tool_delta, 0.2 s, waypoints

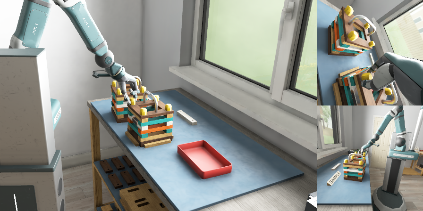R -99 539 1356, 24 96 -16, 58 -1 81, 14, tips 16 26 125, 15 66 126, 7 43 74. Base. Camera 714, 1 38 92, 100 -3 0

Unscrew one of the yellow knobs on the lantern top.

R499501500507531544507t499496500i500505500m500500500 B500500500
